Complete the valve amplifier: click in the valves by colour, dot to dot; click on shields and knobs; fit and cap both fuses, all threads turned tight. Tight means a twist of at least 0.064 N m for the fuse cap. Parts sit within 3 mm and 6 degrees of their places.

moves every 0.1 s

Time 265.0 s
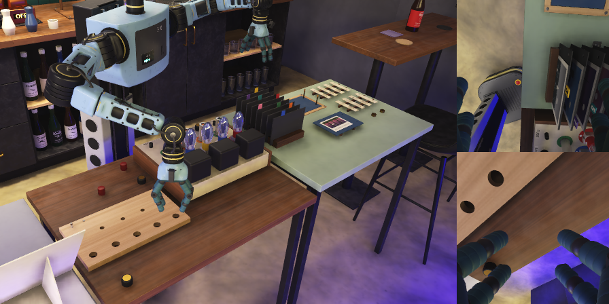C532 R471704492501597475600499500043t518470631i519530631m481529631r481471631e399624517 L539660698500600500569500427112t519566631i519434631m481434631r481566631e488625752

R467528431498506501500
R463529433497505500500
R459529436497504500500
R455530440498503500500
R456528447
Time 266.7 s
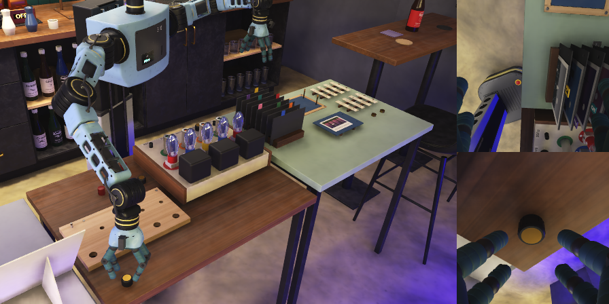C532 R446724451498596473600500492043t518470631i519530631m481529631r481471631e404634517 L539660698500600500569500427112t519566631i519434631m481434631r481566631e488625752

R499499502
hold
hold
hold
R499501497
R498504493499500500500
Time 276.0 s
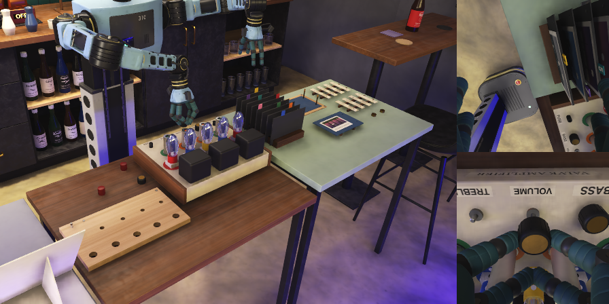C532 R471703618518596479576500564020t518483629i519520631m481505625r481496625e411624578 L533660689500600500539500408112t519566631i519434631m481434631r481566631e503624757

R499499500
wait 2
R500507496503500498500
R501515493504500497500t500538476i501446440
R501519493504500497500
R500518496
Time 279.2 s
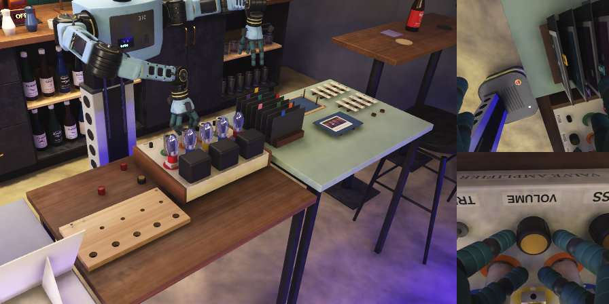C532 R473712616519597484576496564034t519476630i519526631m481515628r481485628e410629577 L533660689500600500539500408112t519566631i519434631m481434631r481566631e503624757

R501480499506500510500t499498501m500511503r500489503
R501485500506500509500
Rm500504501r500496501
Rm500503501
hold
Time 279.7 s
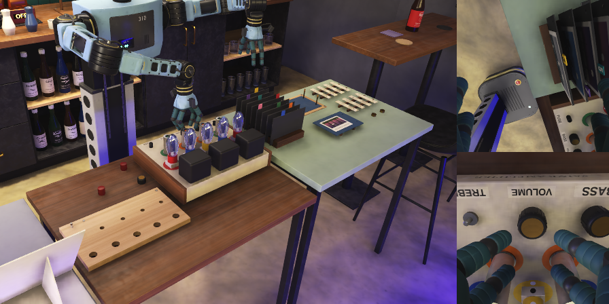C532 R473706616509599490577500564036t518474631i519527631m481526631r481474631e411627577 L533660689500600500539500408112t519566631i519434631m481434631r481566631e504624757

Rt500499500
hold
Rt500512500i500489500m500488500r500511500
R498501501t500512500
Rt500512500i500489500m500487500r500512500
R498502501t500504499i500494499m500493498r500506499
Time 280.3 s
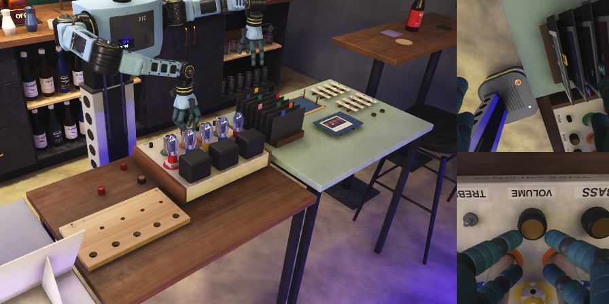C532 R473707616509599490577500564016t518485631i519517631m481516631r481484631e411627577 L533660689500600500539500408112t519566631i519434631m481434631r481566631e504624757

Rt500518492i500473487m500472486r500527487
R499502500t500503500i500496500m500497500r500504500
R499502500t500499501i500500501m500500501r500501501
Rt500504498i500493497m500491496r500510496
R498502500t500498501i500503502m500502501r500498501
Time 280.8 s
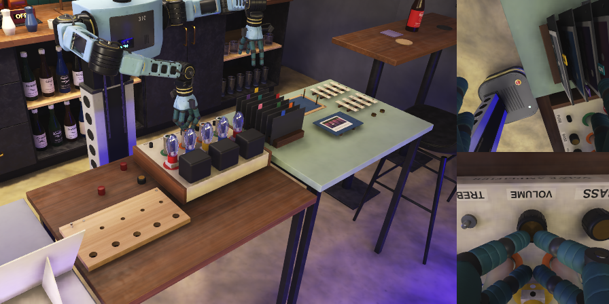C532 R473708616509599490577500564000t518491629i519507629m481507629r481493629e411628578 L533660689500600500539500408112t519566631i519434631m481434631r481566631e504624757

Rt500511495i500484492m500484491r500516491
R498503500t500513493i500480488m500478487r500521487
R499505500t500521488i500470479m500469478r500531478
R499507500t500495503i500507503m500506503r500494503
R499508499t500494503m500508503
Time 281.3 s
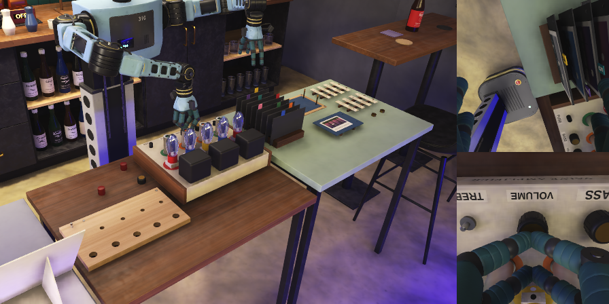C532 R473709616509599490577500564000t518494628i519504628m481505629r481494629e411628578 L532660689500600500539500408112t519566631i519434631m481434631r481566631e504624757

R499510499i500505503m500505502r500496502
R499512499t500499500i500497499m500495497r500506497
R499512498499500500500t500505498i500490496m500486493r500514493
Rt500510495i500482490m500479488r500521488
Rt500517492i500473484m500472482r500527482
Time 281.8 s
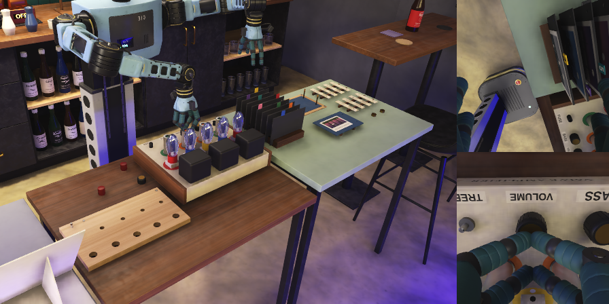C532 R473709617508599490576500564000t518493627i519504627m481506628r481495629e411629578 L532660689500600500539500408112t519566631i519434631m481434631r481566631e504624757

Rt500520490i500471480m500469478r500531478
Rt500521488i500469476m500467474r500533474
Ri500470477m500468475r500533475
R500508499t500520489i500470478m500469476r500532476
R499499499t500514493i500478486m500476484r500524484
R499490499t500503501i500495499m500494497r500507497
R499489499t500494504i500508504m500507502r500493502
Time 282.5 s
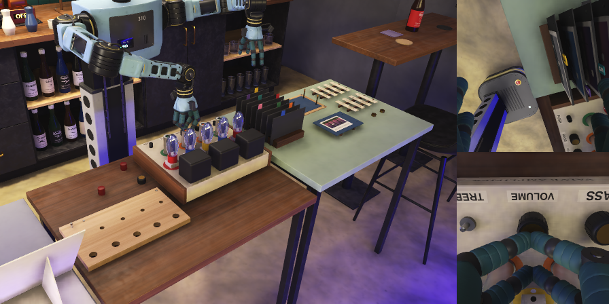C532 R473709616508599490576500565000t518494627i519504627m481505628r481495628e411629578 L533660689500600500539500408112t519566631i519434631m481434631r481566631e504624757

R498490500t500493503i500510503m500508502r500492502
Rm500507502r500493502
hold
Ri500502501
hold
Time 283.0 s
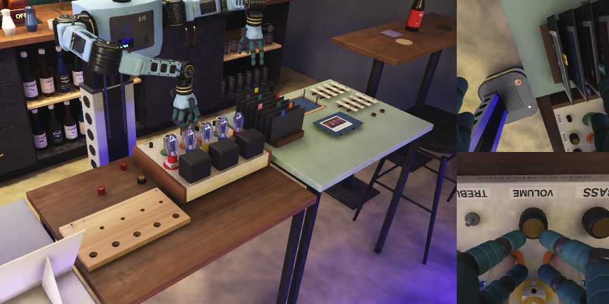C532 R473706616509599489576500564011t518486631i519513631m481513631r481487631e411627577 L533660689500600500539500408112t519566631i519434631m481434631r481566631e504624757

R495495502500499500500t500488500i500513500m500513500r500487500
R486486505500497500500t500484500i500516500m500517500r500483500
R473476502499491498500
R457467494497482497500m500508500e463474478
R446465480496472495500e442470472
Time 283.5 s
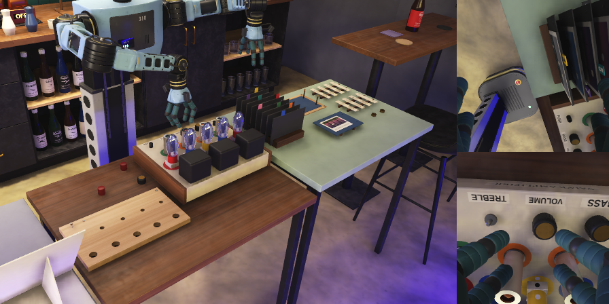C532 R468701617511599489572500569040t518472631i519528631m481528631r481472631e405623573 L533660689500600500539500408112t519566631i519434631m481434631r481566631e504624757

R441470466495464494500
R442479455495459493500
R444489447495456492500
R449501442496456491500
R455512439498455491500
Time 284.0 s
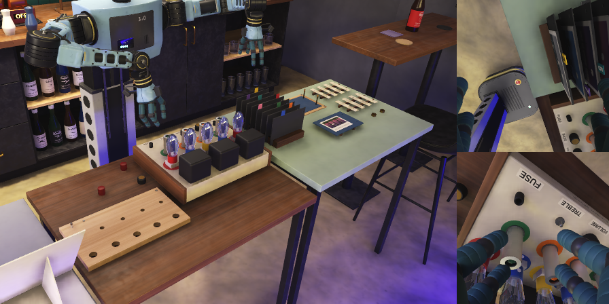C532 R446691599527596494525499597043t518470631i519530631m481529631r481470631e364618562 L532660689500600500539500408112t519566631i519434631m481434631r481566631e504624757

R462524438499456491500
R470535439500456490500
R479546442501456490500
R488555446501457490500e507515497
R496556455501464491500
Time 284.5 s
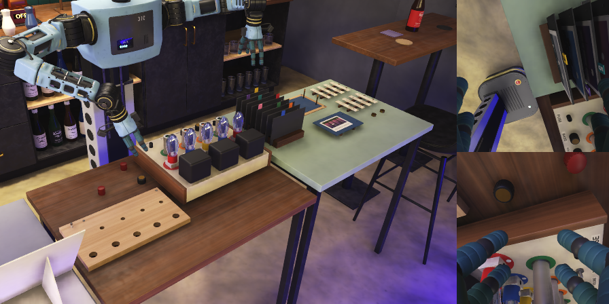C532 R434705574537591518461498592043t518470631i519530631m481529631r481470631e343627566 L532660689500600500539500408112t519566631i519434631m481434631r481566631e504624757

R502552466501474494500
R504539479500485496500
R503522490
R501509497499497499500
hold
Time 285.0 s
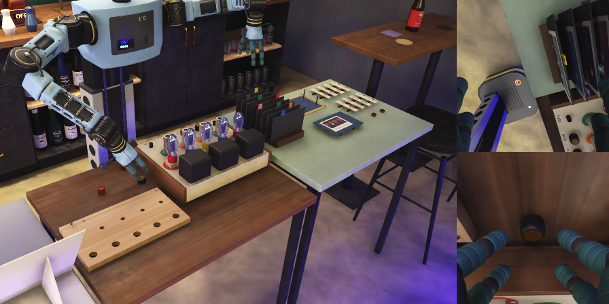C532 R435722562536588531436499577043t518470631i519530631m481529631r481470631e352633563 L533660689500600500539500408112t519566631i519434631m481434631r481566631e504624757

hold
hold
hold
hold
R499499502
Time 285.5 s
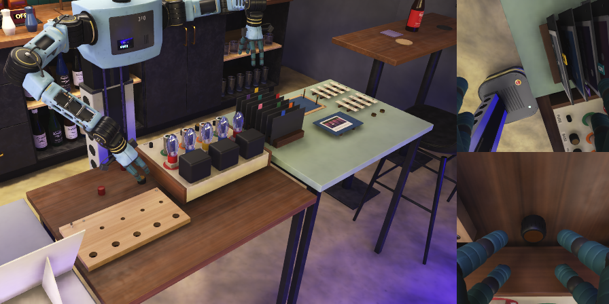C532 R435722562536588531435500576043t518470631i519530631m481529631r481470631e352633563 L532660689500600500539500408112t519566631i519434631m481434631r481566631e504624757

hold
hold
R500499501
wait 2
R504502504
R508505507
